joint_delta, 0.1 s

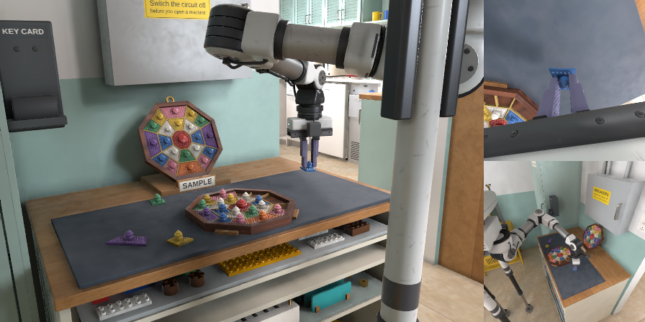R joints -61 101 102 119 87 74 -48, 665 25 88, 1 0 -100, -14 -99 0, 15. Torso joints 648. Base. Camera -309 513 365, 93 -29 -24, -30 -95 -3

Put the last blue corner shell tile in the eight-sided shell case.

R429506496545499503762485
